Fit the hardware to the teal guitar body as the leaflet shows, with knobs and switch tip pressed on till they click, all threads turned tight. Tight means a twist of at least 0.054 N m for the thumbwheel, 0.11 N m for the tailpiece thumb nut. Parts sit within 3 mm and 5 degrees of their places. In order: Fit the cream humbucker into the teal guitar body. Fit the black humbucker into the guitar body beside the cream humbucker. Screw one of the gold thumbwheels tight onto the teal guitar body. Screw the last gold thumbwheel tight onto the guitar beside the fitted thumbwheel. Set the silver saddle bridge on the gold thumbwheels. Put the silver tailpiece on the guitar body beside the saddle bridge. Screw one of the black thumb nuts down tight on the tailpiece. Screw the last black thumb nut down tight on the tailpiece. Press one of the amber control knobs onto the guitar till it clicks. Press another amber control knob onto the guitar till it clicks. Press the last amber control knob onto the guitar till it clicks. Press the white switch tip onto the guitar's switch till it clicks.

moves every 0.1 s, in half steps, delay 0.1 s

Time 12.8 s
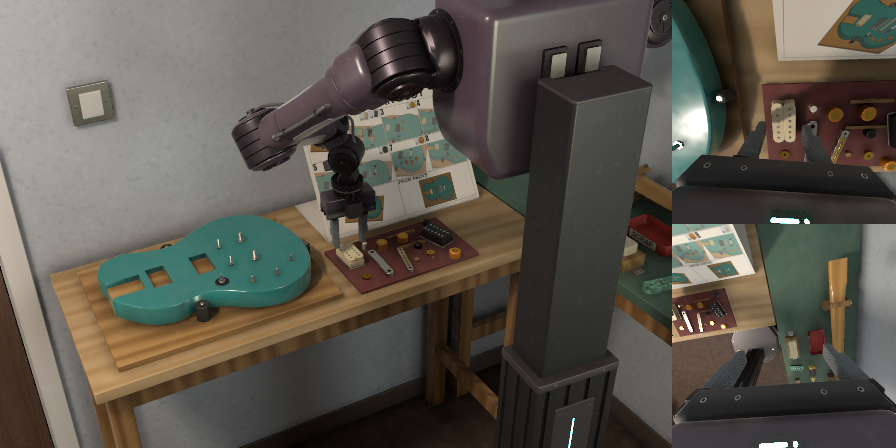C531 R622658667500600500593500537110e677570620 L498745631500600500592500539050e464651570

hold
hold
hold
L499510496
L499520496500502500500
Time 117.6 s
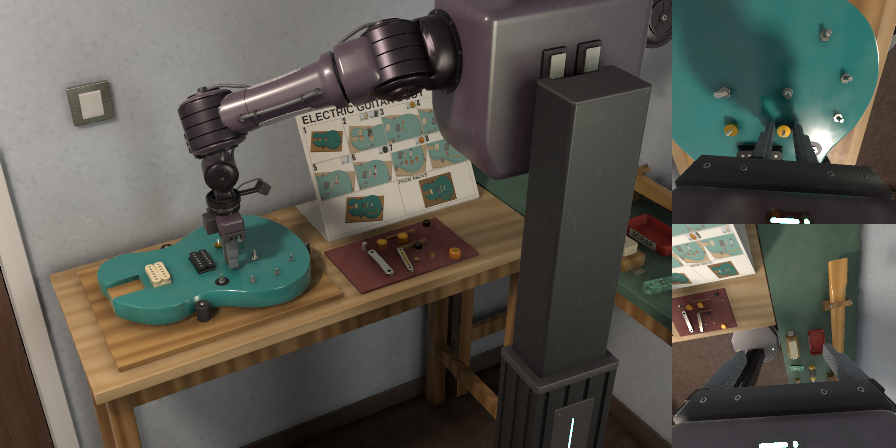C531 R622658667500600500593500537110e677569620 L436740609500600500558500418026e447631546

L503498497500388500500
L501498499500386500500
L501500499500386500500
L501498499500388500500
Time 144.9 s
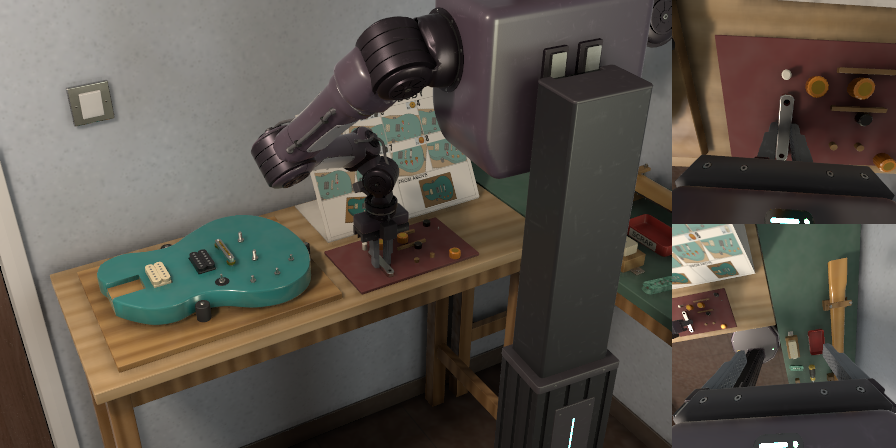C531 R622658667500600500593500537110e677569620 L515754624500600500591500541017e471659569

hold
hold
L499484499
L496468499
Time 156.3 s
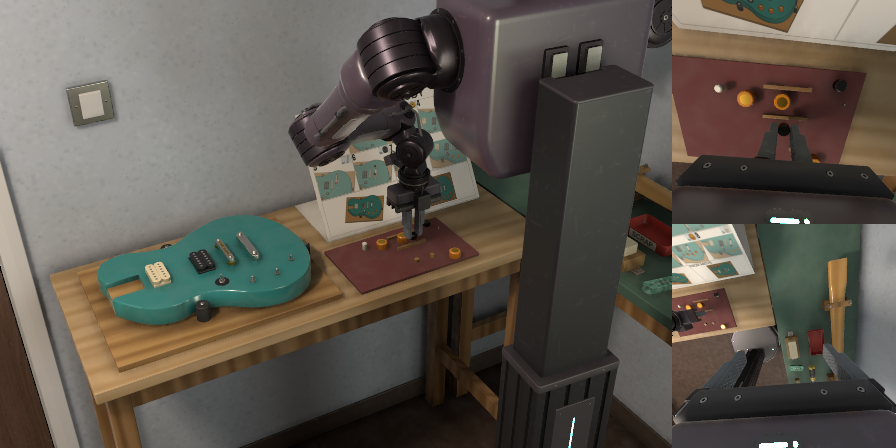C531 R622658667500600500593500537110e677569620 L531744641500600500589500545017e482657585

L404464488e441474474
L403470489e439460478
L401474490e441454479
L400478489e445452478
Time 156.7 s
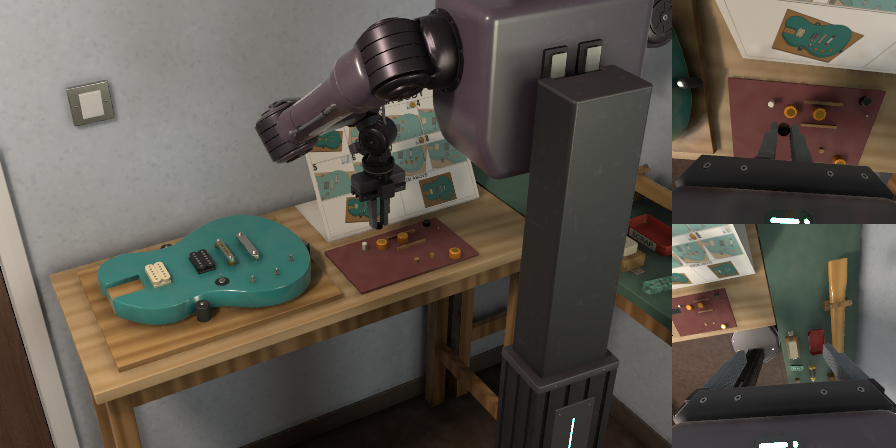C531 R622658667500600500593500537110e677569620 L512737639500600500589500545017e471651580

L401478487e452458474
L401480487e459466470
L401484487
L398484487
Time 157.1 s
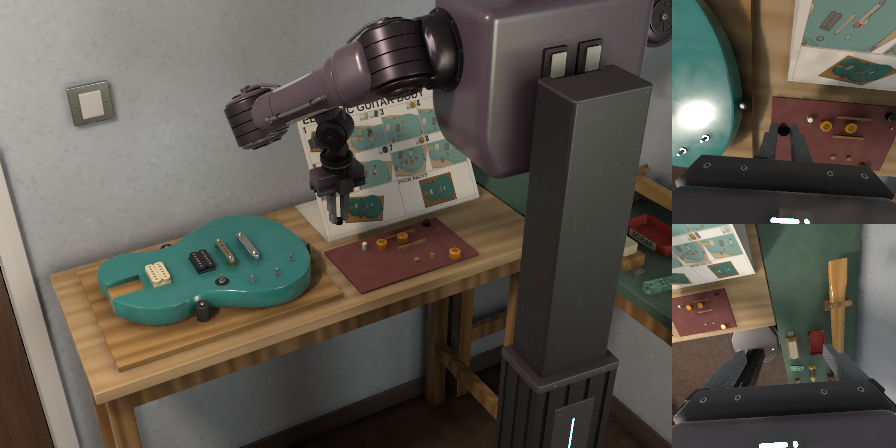C531 R622658667500600500593500537110e677569620 L488732637500600500589500545017e458641571

L398486487
L400488489
L400488489
L400490489
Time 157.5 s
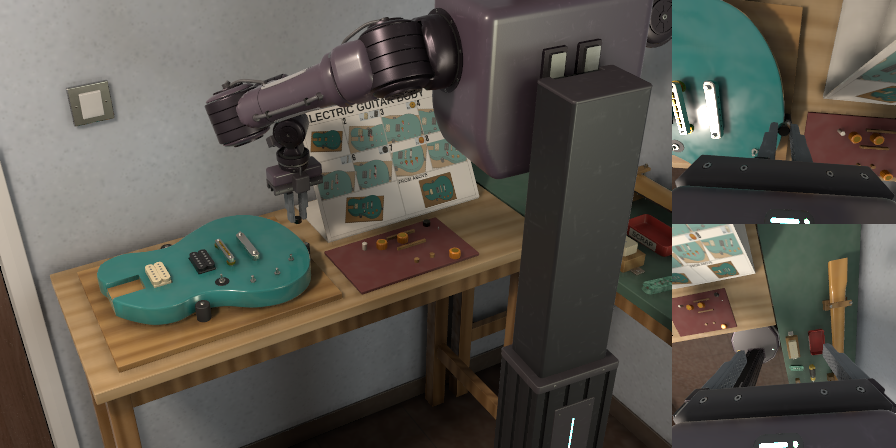C531 R622658667500600500593500537110e677569620 L468730635500600500589500545017e454637566

L407494490
L417496489
L432500491
L448504492
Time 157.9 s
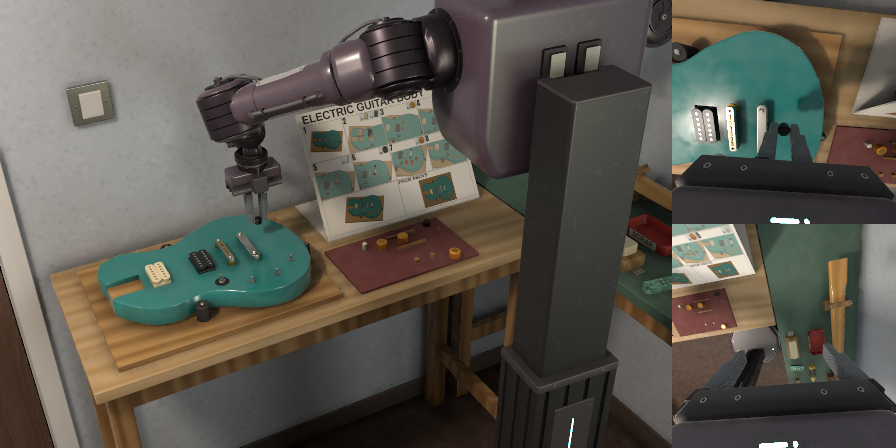C531 R622658667500600500593500537110e677569620 L445729633500600500589500545017e451633564

L469506494
L486506497
hold
L500500497
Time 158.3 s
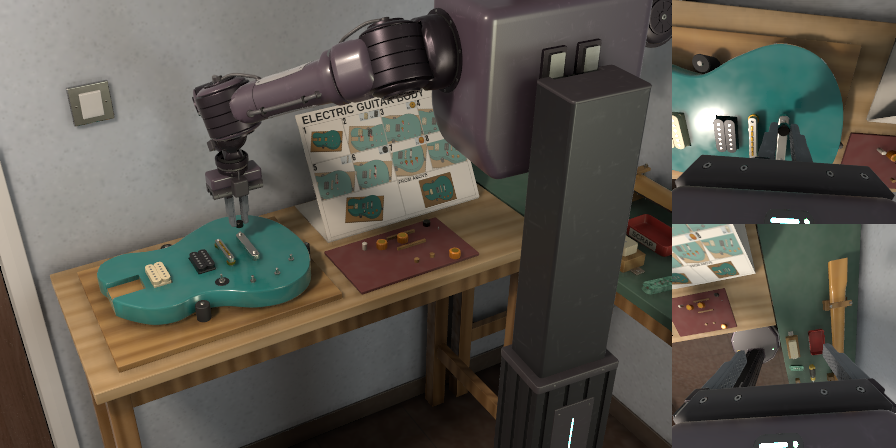C531 R622658667500600500593500537110e677569620 L439730632500600500589500545017e451633564

L501498496500498500500
hold
L501498499
hold
L501500499
L501504499
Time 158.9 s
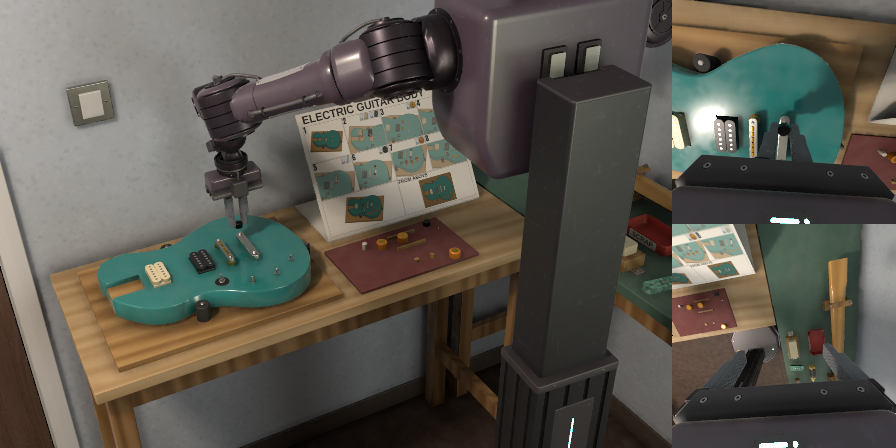C531 R622658667500600500593500537110e677569620 L438730632500600500589500546017e451634565

L503510497
L503508497
L500504497
hold
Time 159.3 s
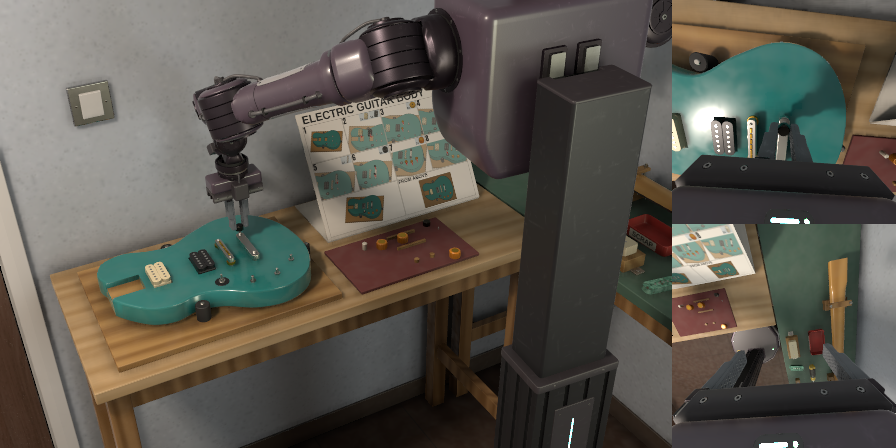C531 R622658667500600500593500537110e677569620 L439732632500600500589500546017e452634565

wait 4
L503498497
L504498499
hold
hold
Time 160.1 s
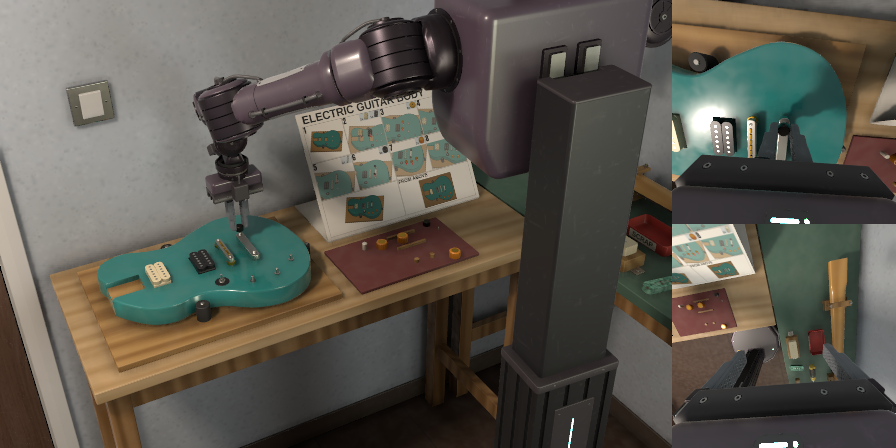C531 R622658667500600500593500537110e677569620 L439732632500600500589500546017e452634565

hold
L500500497
L500506497
L503510497
L503510497
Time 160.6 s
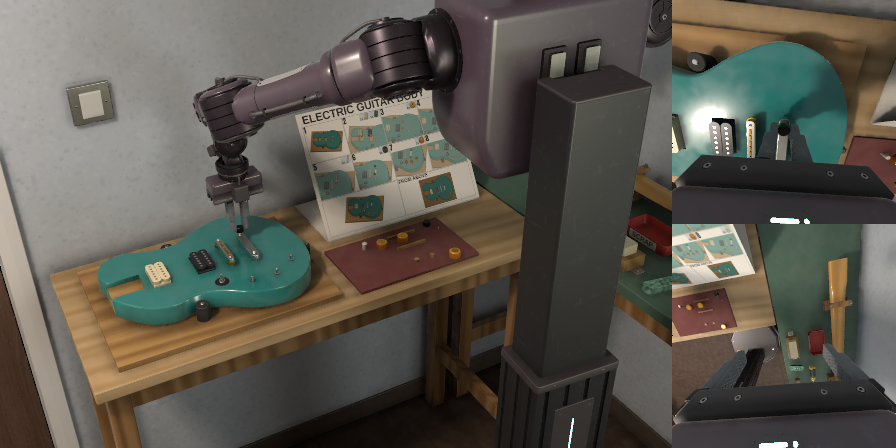C531 R622658667500600500593500537110e677569620 L439734632500600500589500546017e452635565

L500506497
hold
hold
hold
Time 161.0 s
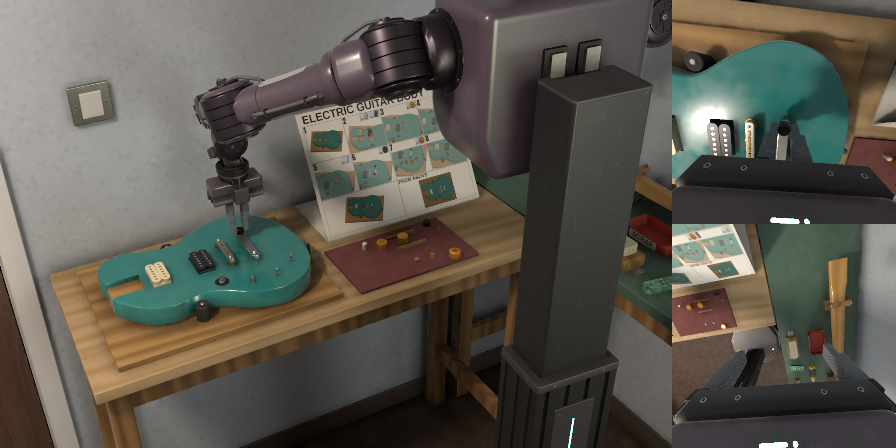C531 R622658667500600500593500537110e677569620 L439734632500600500589500546017e453635566

L503502497500548500500e498488510
L503502497500596500500
L503502497500612500500
L503502497500614500500
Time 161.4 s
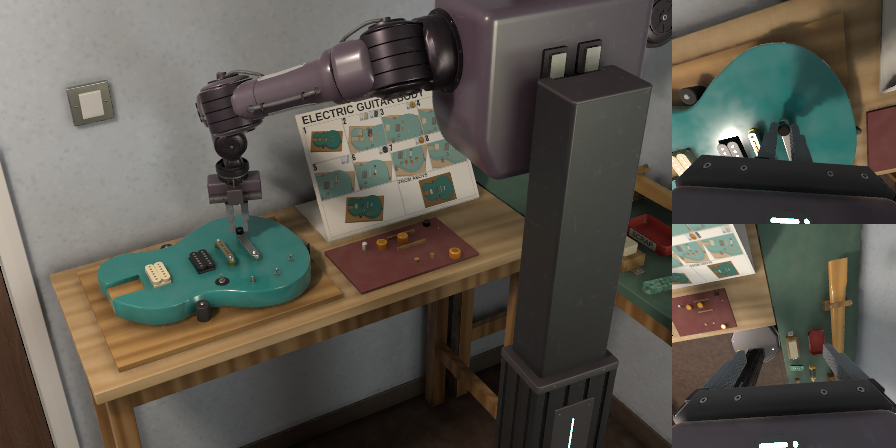C531 R622658667500600500593500537110e677569620 L439734632500600500600500491017e452632567

L503502497500614500500
L503502497501614501500
L503502497501614501500e498480516
L503502497500614500500
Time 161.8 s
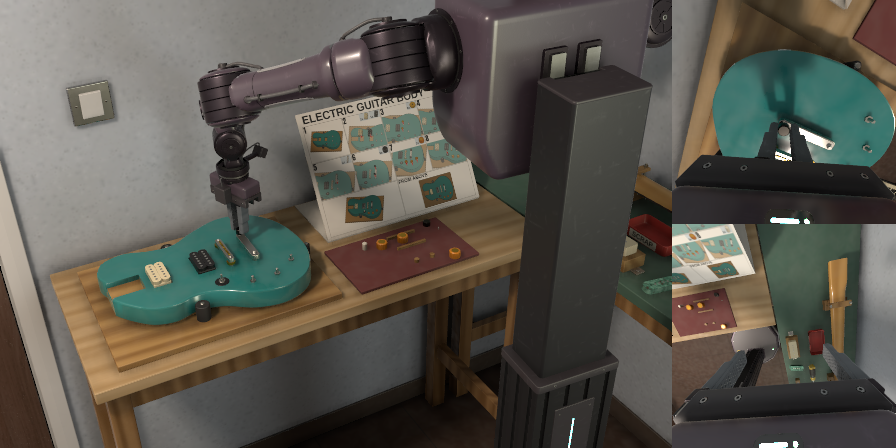C531 R622658667500600500593500537110e677569620 L439734632500600500558500419017e451628568

L503502497500614500500
L503502497501614501500
L501502496501614501500
L501502496500612500500
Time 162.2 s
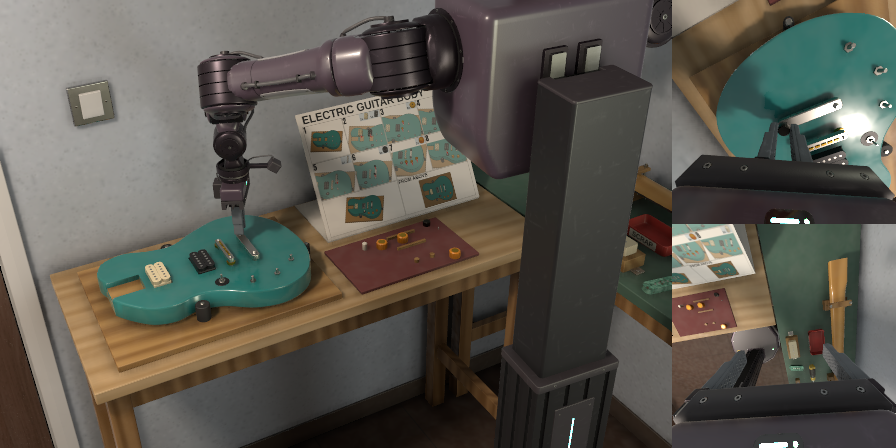C531 R622658667500600500593500537110e677569620 L439734632500600500476500403017e450624570

L501502496500612500500
L501502496500614500500e504478521
L500502497500614500500
L500502497500614500500
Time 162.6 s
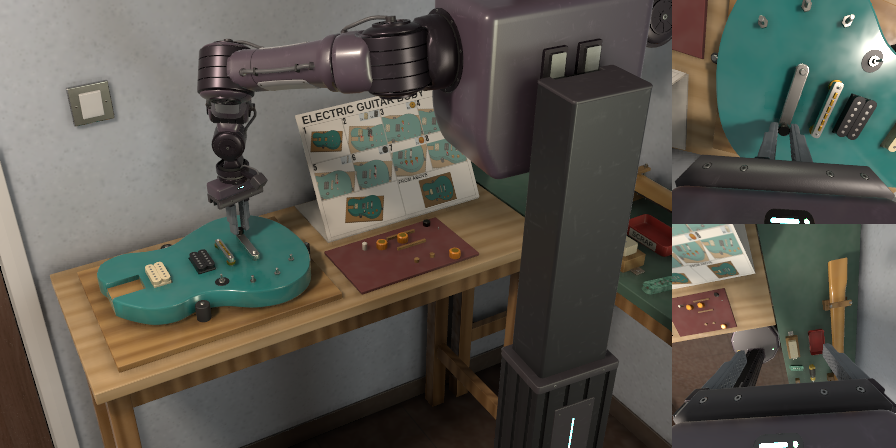C531 R622658667500600500593500537110e677569620 L439735632500600500416500446017e450621572

L501502499500612500500
L500502497501612501500
L500502497501614501500e503498509
L501502499499614501500e506506509
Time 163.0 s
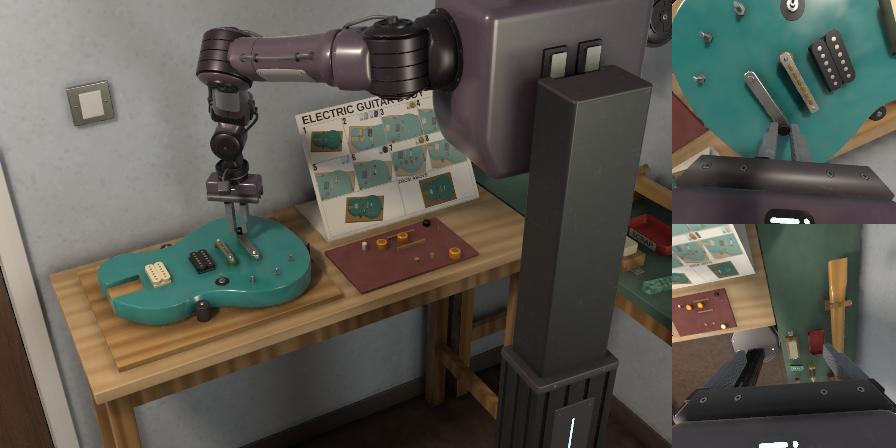C531 R622658667500600500593500537110e677569620 L439735632500600501408500539017e451616575

L501502499499612501500e506506509
L501502499500604500500
L501502499501564499500
L501502499500522500500
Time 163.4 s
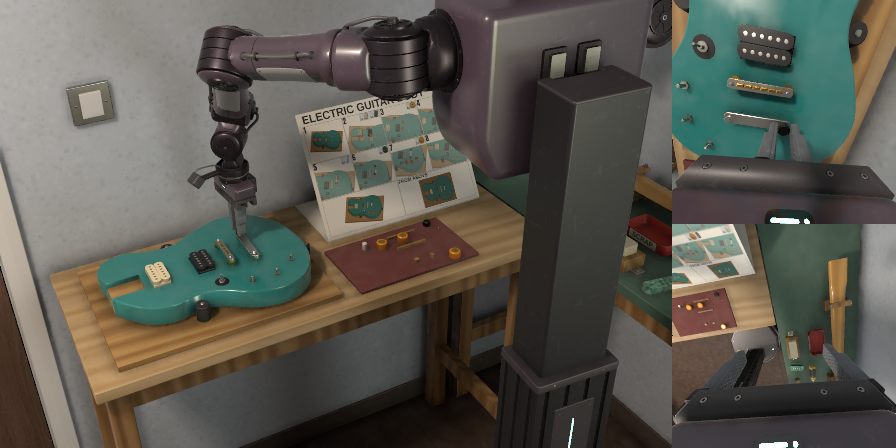C531 R622658667500600500593500537110e677569620 L439735632500600500455500589017e451616576

L503502497500504500500
hold
L500498497
hold
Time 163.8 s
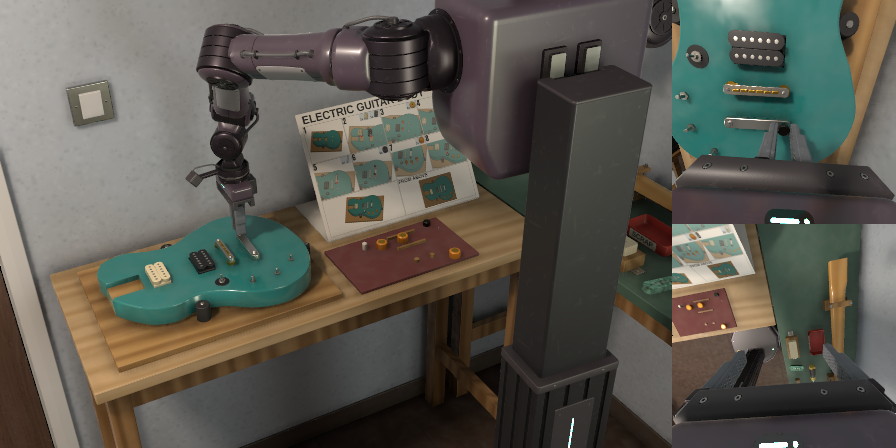C531 R622658667500600500593500537110e677569620 L439735632500600500457500590017e451615576

hold
hold
L501498499500500500510
L501498499500500500508
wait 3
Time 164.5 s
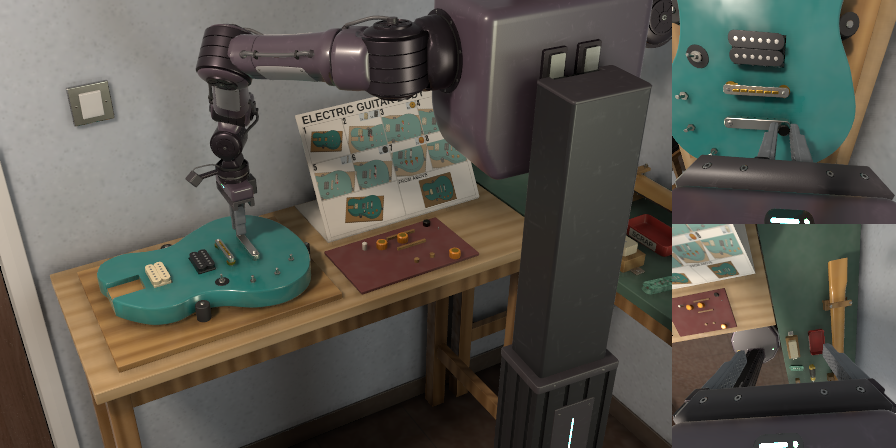C531 R622658667500600500593500537110e677569620 L439735632500600500457500590019e451615576

hold
L500500497500496500500
L500500497500462500500
L503502497500418500500
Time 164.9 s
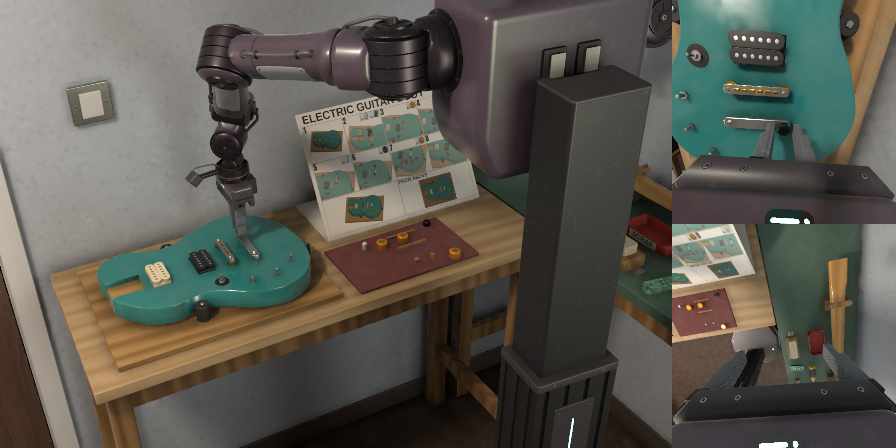C531 R622658667500600500593500537110e677569620 L439735632500600500452500588025e451616576

L501502496500396500500
L501500496500390500500
L501498499500390500500
L501500499500390500500
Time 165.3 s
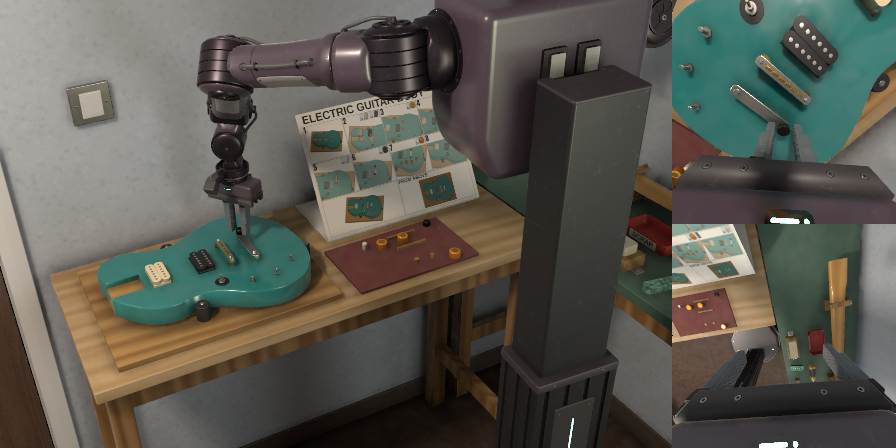C531 R622658667500600500593500537110e677569620 L439735632500600500407500538025e451620573

L501500499500390500500
L503498497500390500500
L503498497500390500500
L500500497500390500500
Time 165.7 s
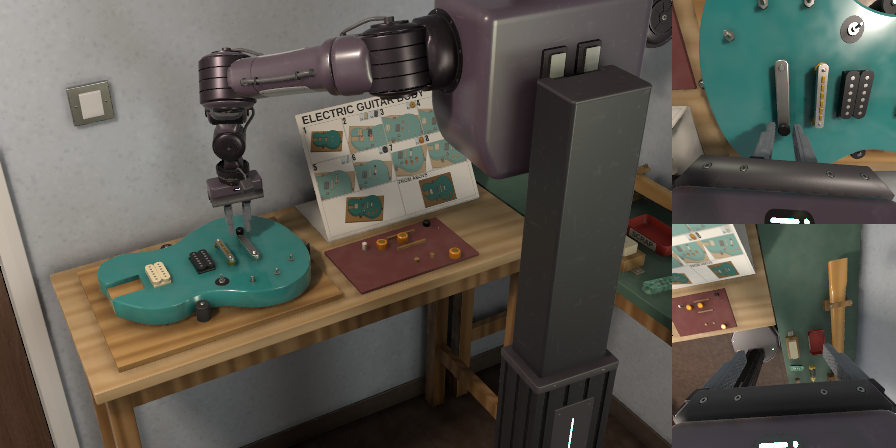C531 R622658667500600500593500537110e677569620 L439735632500600500415500447025e451626570

L500500497500390500500
L501498499500388500500e506516497
L501498499500390500500
L501498499500390500500
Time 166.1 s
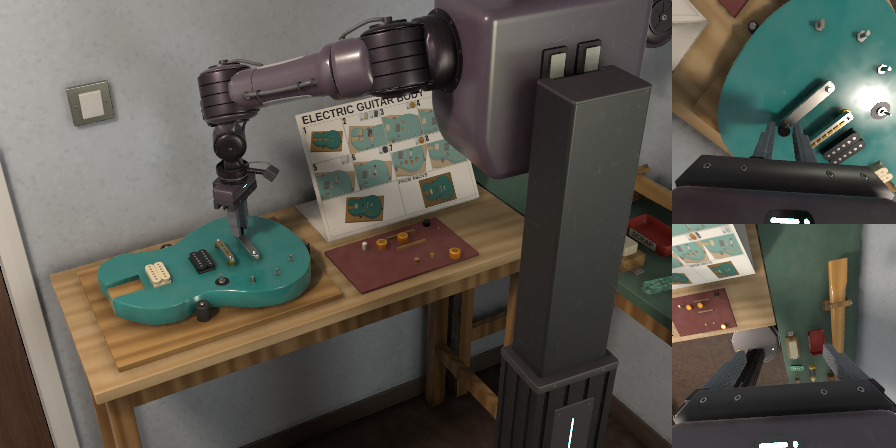C531 R622658667500600500593500537110e677569620 L439735632500600500474500404025e451629568

L501500496500390500500
L500500497500390500500
L503498497500390500500e506514503
L504498499500390500500
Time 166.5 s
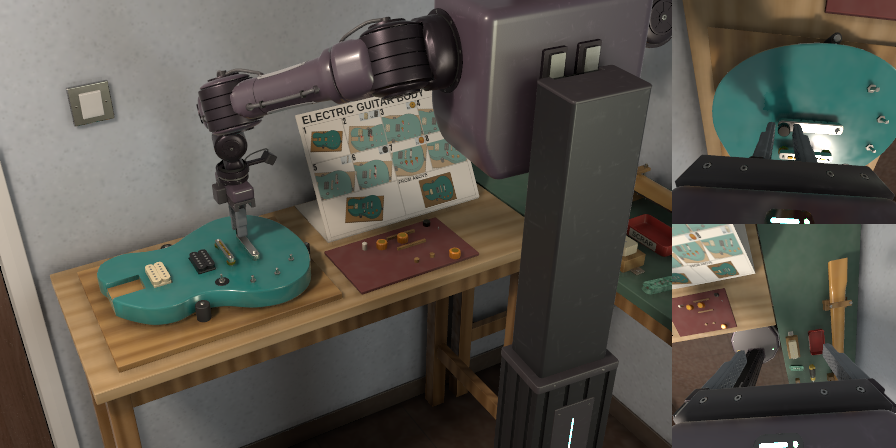C531 R622658667500600500593500537110e677569620 L439735632500600500563500423025e452633566

L500498497500390500500
L501498499500390500500
L501498499500390500500
L503500497500390500500
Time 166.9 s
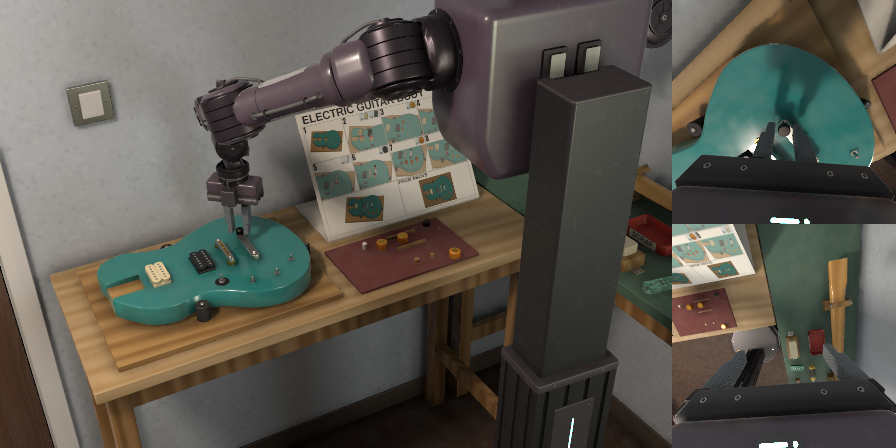C531 R622658667500600500593500537110e677570620 L439735632500600500599500485025e453636565

L501500499500390500500
L501498499501390499500
L500498497501390499500e506510503
L501500496500392500475
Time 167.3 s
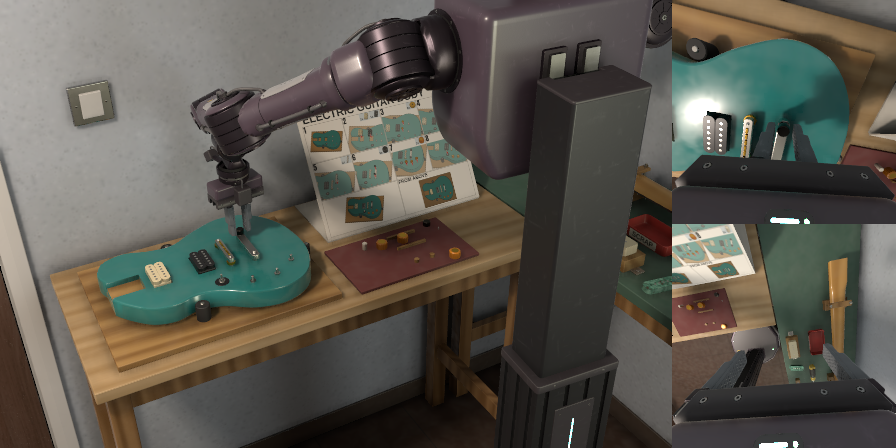C531 R622658667500600500593500537110e677569620 L439735632500600500570500572025e454641564

L500498497500428500500
L503498497500472500500
L501498499
hold
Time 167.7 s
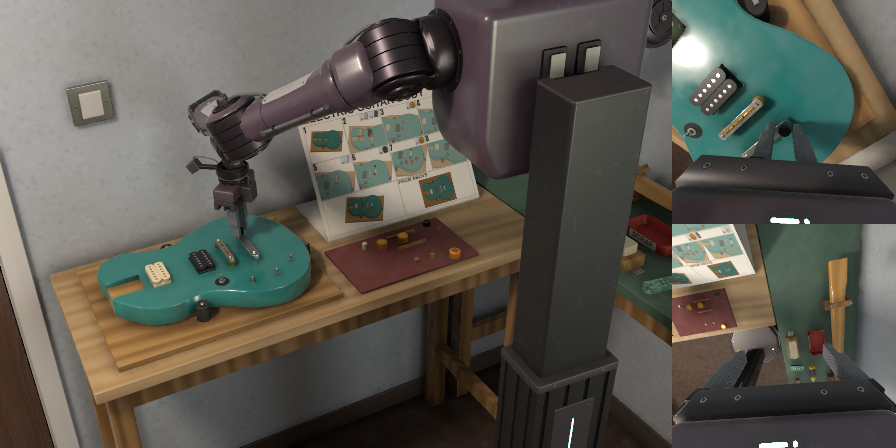C531 R622658667500600500593500537110e677569620 L439735632500600500533500594021e455642564

hold
L501498499500504500500
L501498499500538500500
L501500499500582500500
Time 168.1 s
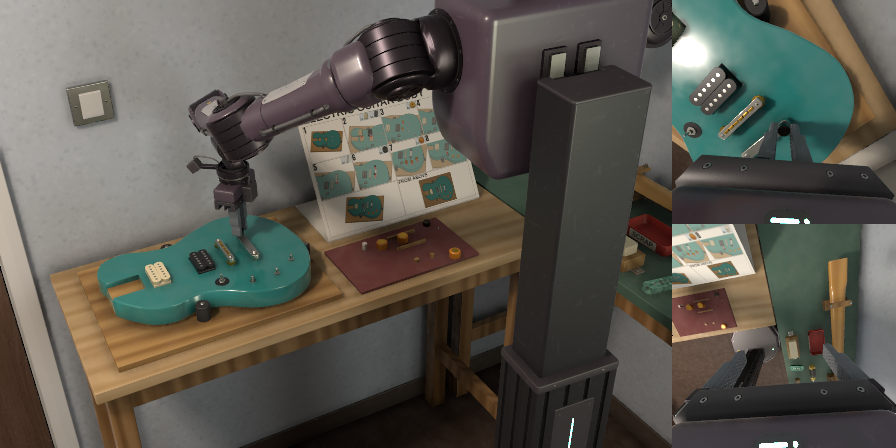C531 R622658667500600500593500537110e677569620 L439735632500600500534500594017e455642564

L501500499500606500500
L501500499500610500500
L501500499500610500500
L501500499501610501500
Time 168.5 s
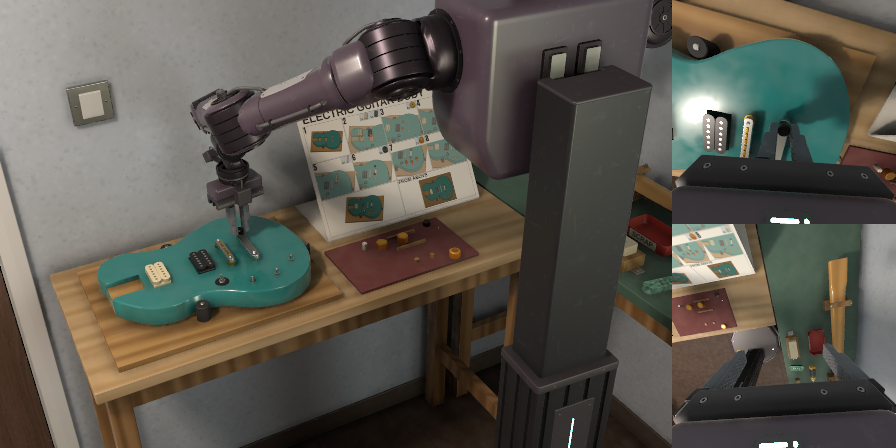C531 R622658667500600500593500537110e677569620 L439735632500600500588500548017e454639565

L501500499501610501500
L501500499500610500500e497480514
L501500499500610500500
L501500499501610501500
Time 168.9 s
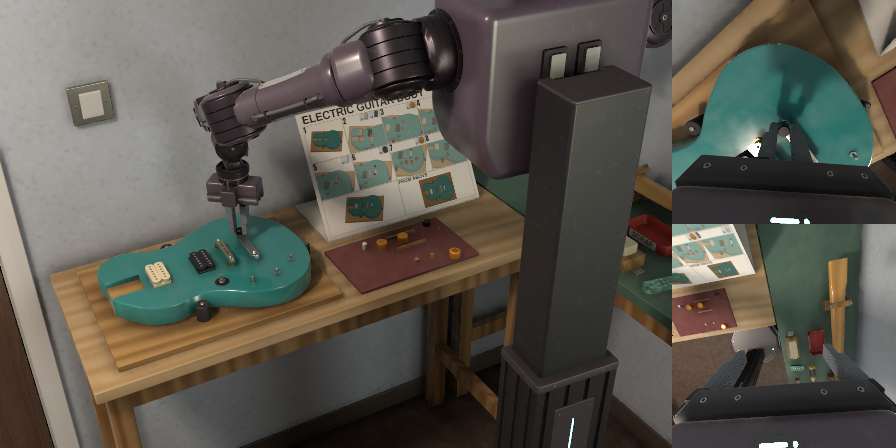C531 R622658667500600500593500537110e677569620 L439735632500600500590500457017e452634566

L501500499501610501500
L501500499500610500500
L501500499500612500500
L501500499501610501500
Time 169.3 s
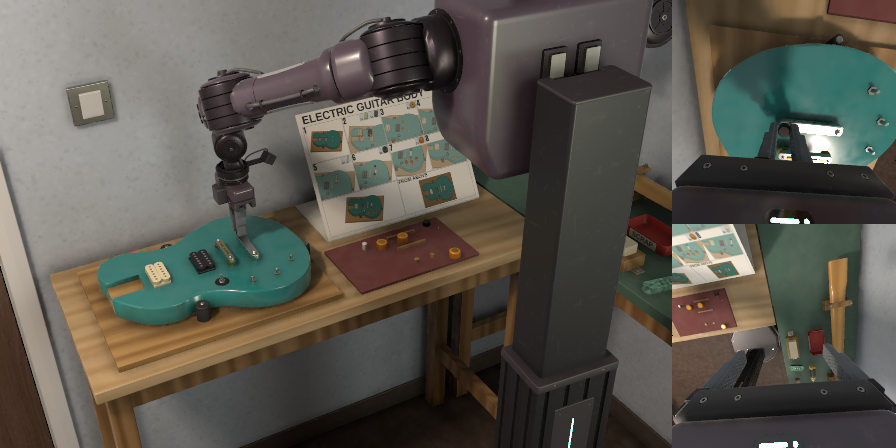C531 R622658667500600500593500537110e677569620 L439736632500600500538500407017e452632567

L503500497501610501500
L503500497500610500500e500478517
L503500497500610500500
L503500497500610500500
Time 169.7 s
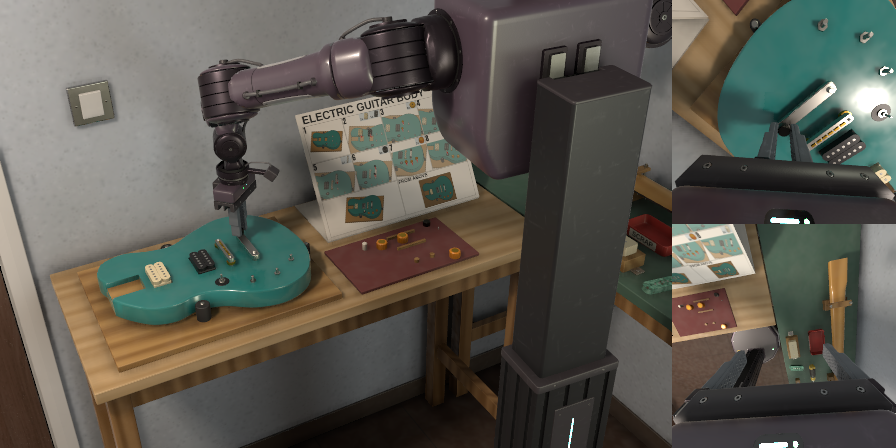C531 R622658667500600500593500537110e677569620 L439736632500600500456500410017e451628569

L503500497500612500500
L503500497500612500500
L503500497500610500500
L503500497500610500500
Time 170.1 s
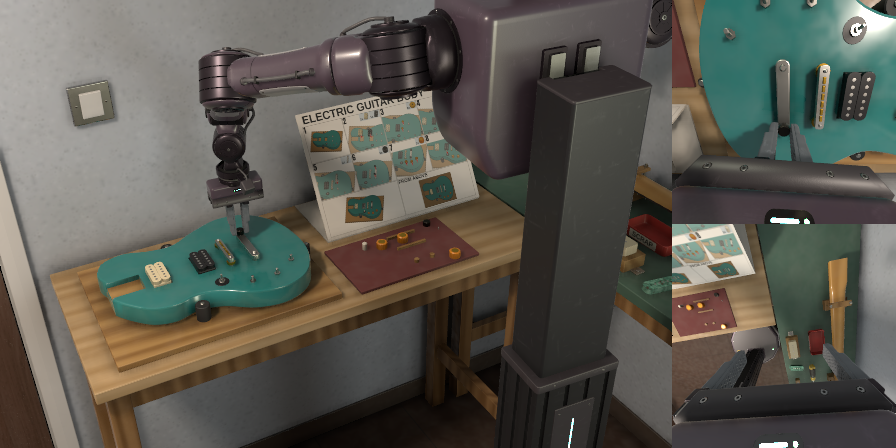C531 R622658667500600500593500537110e677569620 L439736632500600500401500484017e451623572

L503500497500610500500
L503500497500610500500
L501500499500610500500
L501500499501608501500e507480524
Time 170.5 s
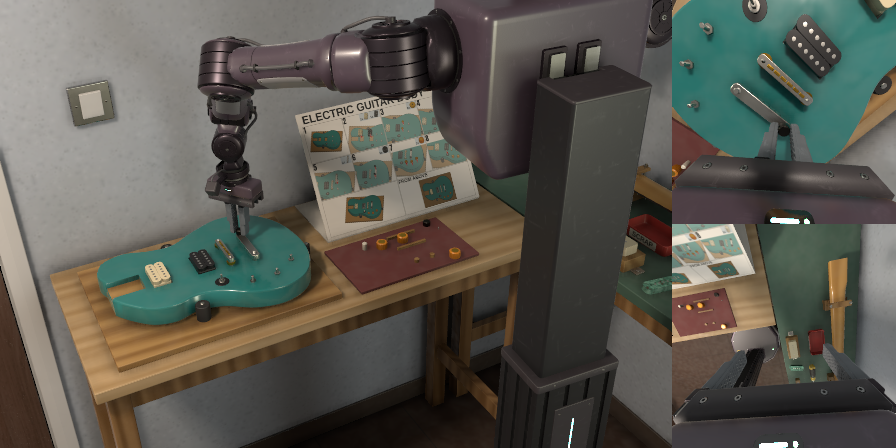C531 R622658667500600500593500537110e677569620 L439736632500600500423500563017e451619575

L501500499501572501500
L500498497500528500500
hold
hold
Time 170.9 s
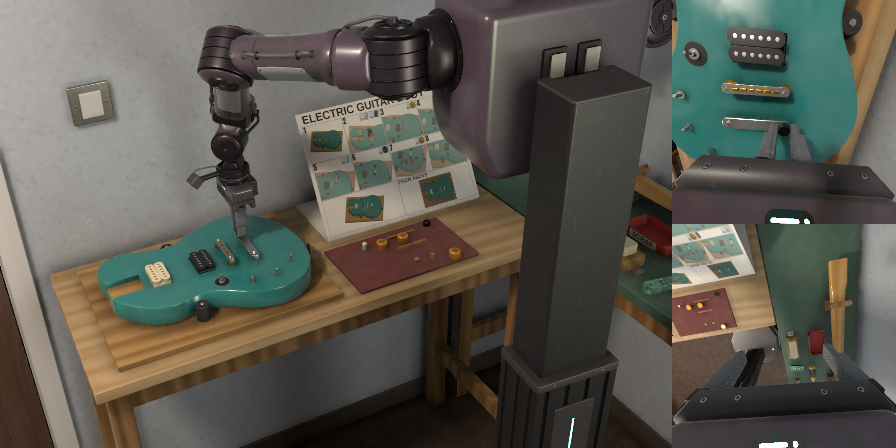C531 R622658667500600500593500537110e677569620 L439736632500600500456500590017e452616576

L501498499500500500510
L501498499500500500508
hold
hold
hold
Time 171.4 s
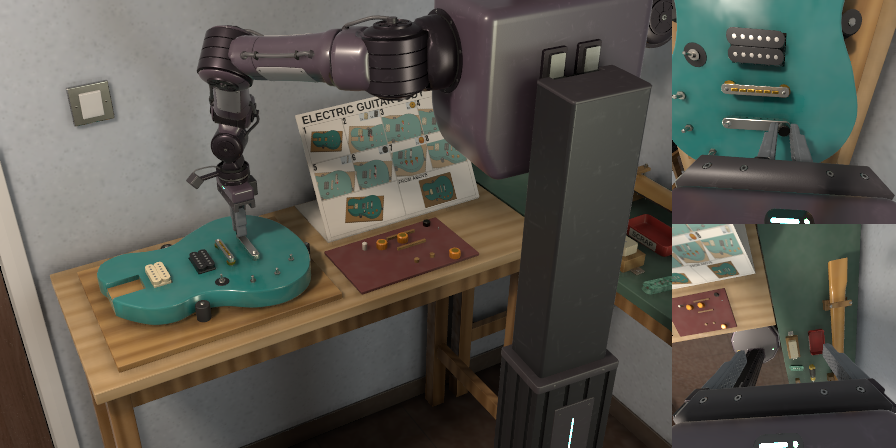C531 R622658667500600500593500537110e677569620 L439736632500600500456500590021e452616576

hold
L501500496500496500500
L501500496500462500500
L500498497500418500500
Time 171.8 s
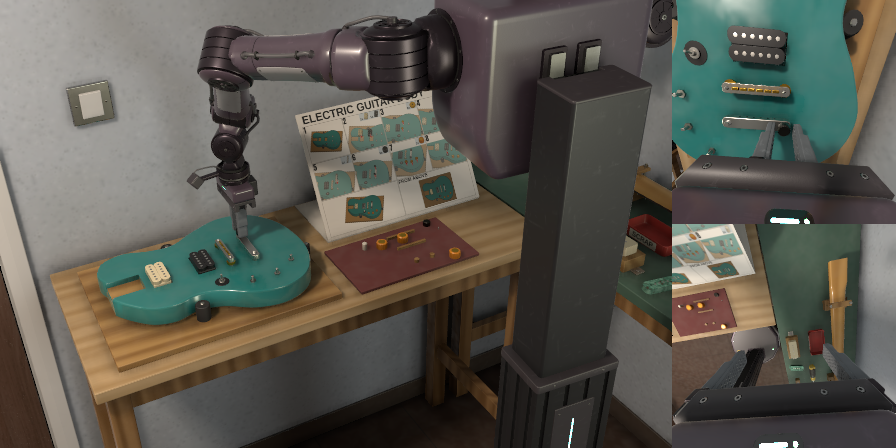C531 R622658667500600500593500537110e677569620 L439736632500600500446500584025e451617576

L500498497500396500500
L500498497500390500500
L501498499500390500500
L501498499500390500500
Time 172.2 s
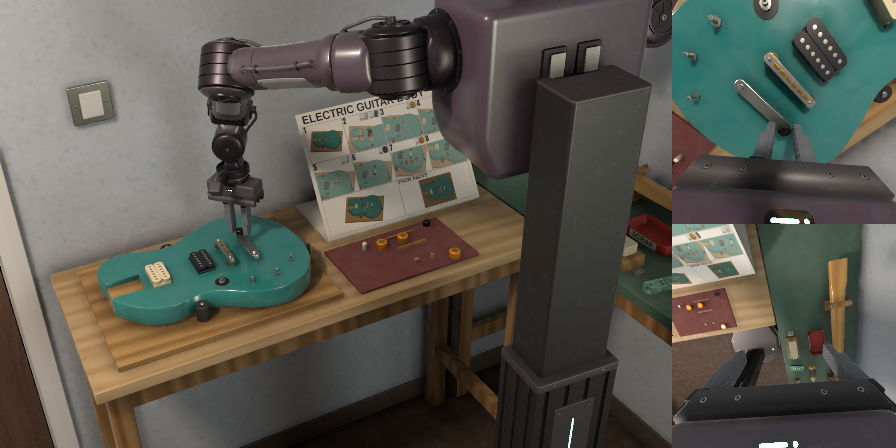C531 R622658667500600500593500537110e677569620 L439736632500600500402500518025e451622573

L500500497500390500500
L500498497500390500500
L501498499500390500500
L501498499500390500500
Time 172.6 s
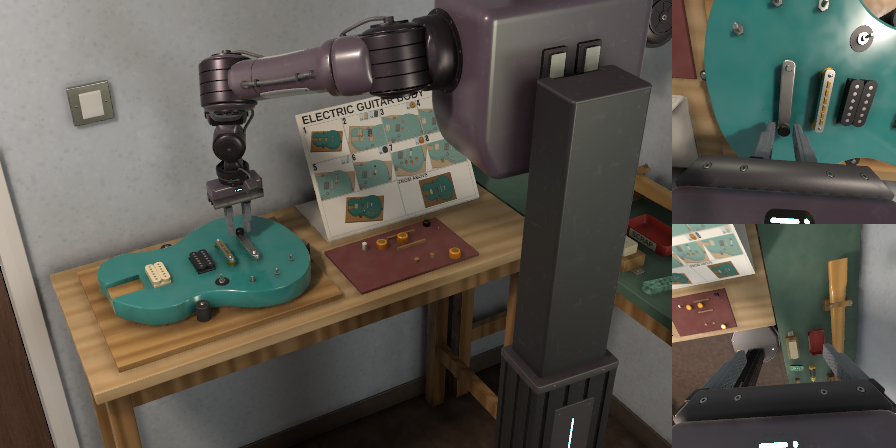C531 R622658667500600500593500537110e677569620 L439736632500600500422500438025e451626570

L501500496500390500500e504514499
L500498497500390500500
L501498499500390500500
L500500497500390500500
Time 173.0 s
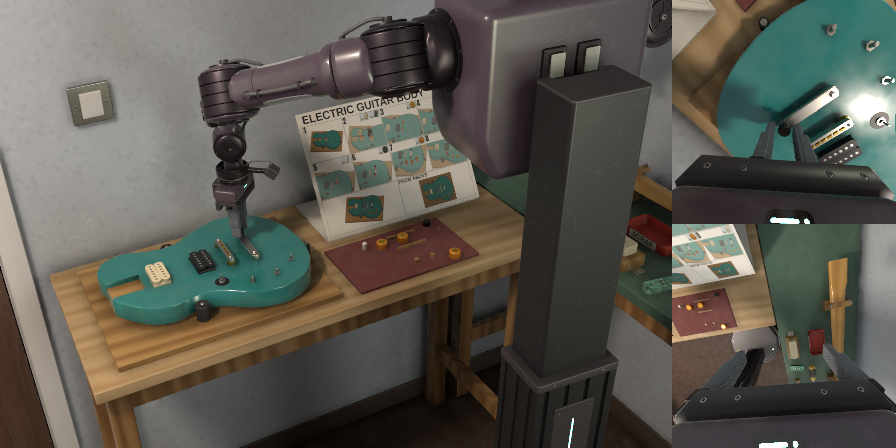C531 R622658667500600500593500537110e677569620 L439736632500600500494500400025e451630568

L503498497500390500500
L503498497500390500500
L501498499500390500500
L501498499500390500500
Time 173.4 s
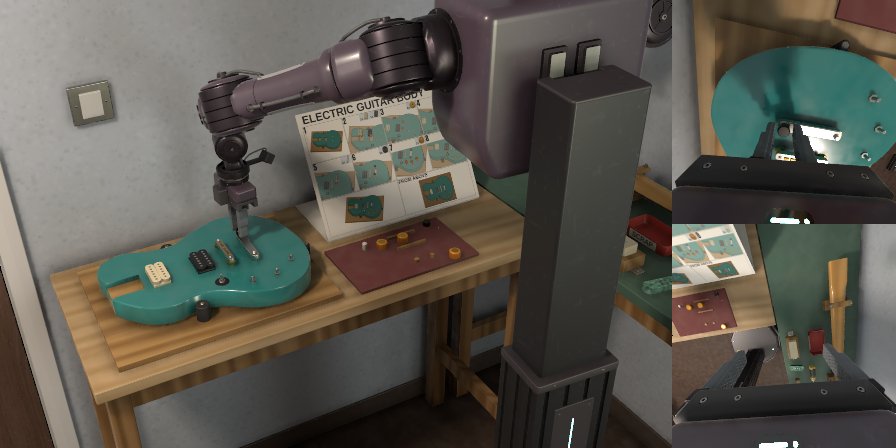C531 R622658667500600500593500537110e677569620 L439736632500600500571500429025e452634566

L501498499500390500500
L500500497500390500500e507512504
L501500499500390500500
L501498499500390500500
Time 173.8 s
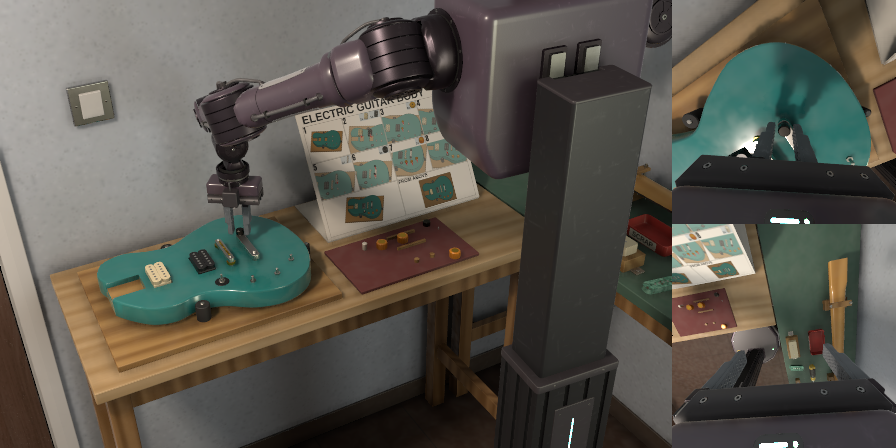C531 R622658667500600500593500537110e677569620 L439736632500600500600500506025e453637565

L503498497500390500500
L500498497501388499500
L501498496501388499500
L503498497500392500475
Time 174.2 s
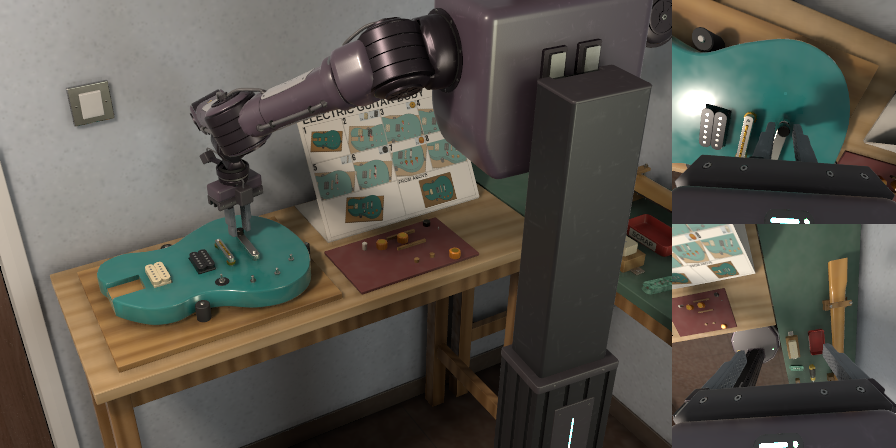C531 R622658667500600500593500537110e677569620 L439736632500600500569500572025e454640564

L501498499500428500500
L501500499500472500500
hold
hold
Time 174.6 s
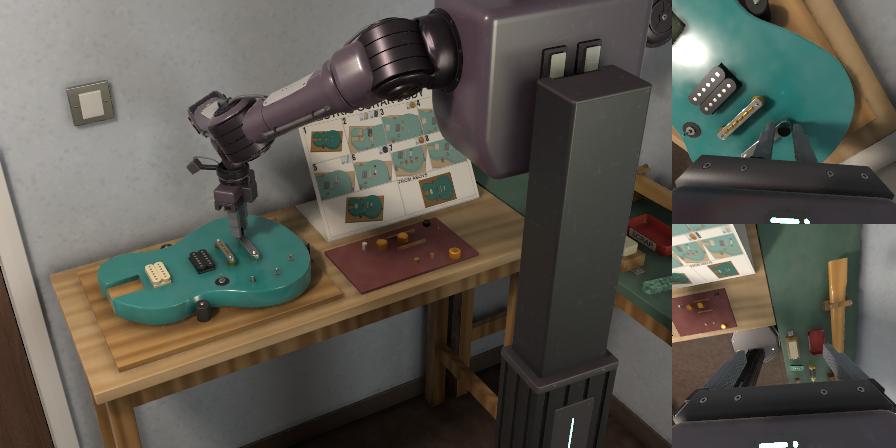C531 R622658667500600500593500537110e677569620 L439736632500600500532500595019e456643564

hold
L500498497500504500500
L500498497500538500500
L501498499500582500500
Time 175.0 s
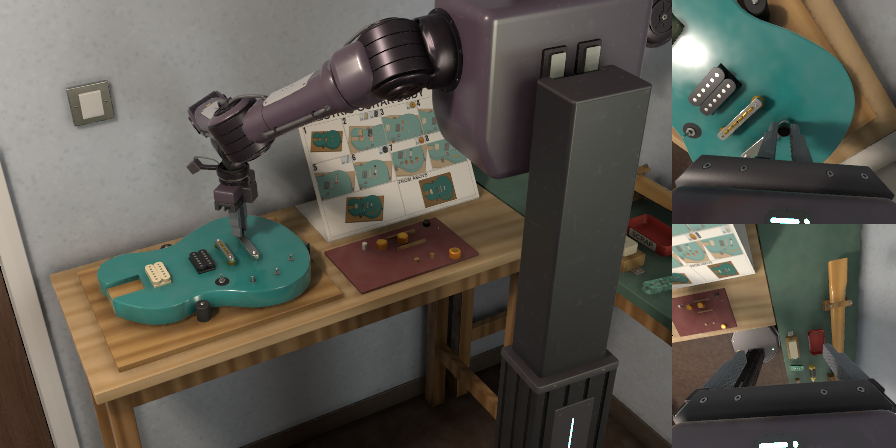C531 R622658667500600500593500537110e677569620 L439736632500600500544500590017e456642564

L501498499500606500500e493480513
L501498499500610500500
L501498499500610500500
L501498499500610500500
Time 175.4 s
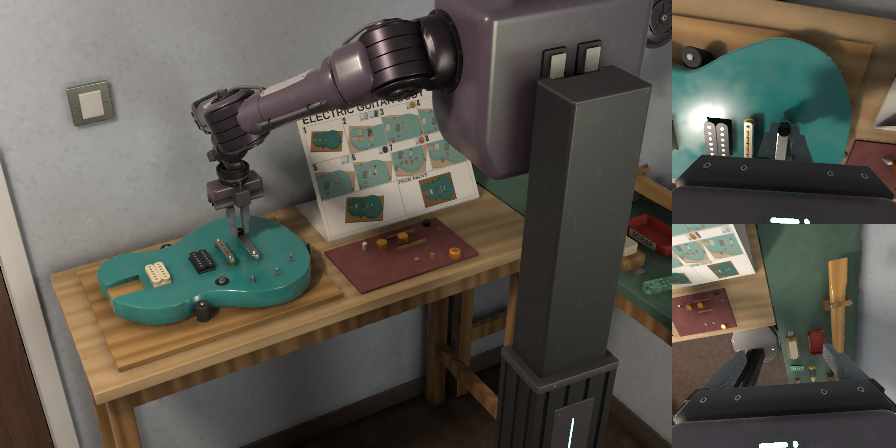C531 R622658667500600500593500537110e677569620 L439736632500600500596500529017e454638565

L501498499501610501500
L501498499501610501500
L501498499500612500500
L501498499500612500500e497480517
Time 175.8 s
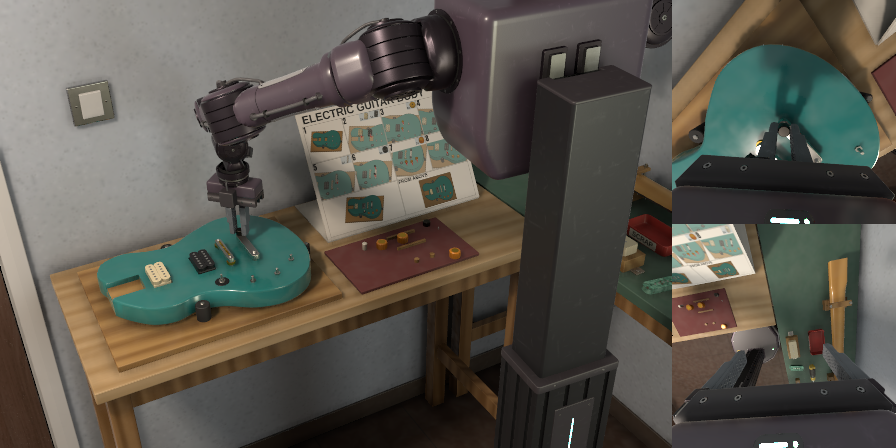C531 R622658667500600500593500537110e677569620 L439736632500600500590500457017e453636565

L501498499500610500500
L501498499500610500500
L501498499501610501500
L503498497501610501500
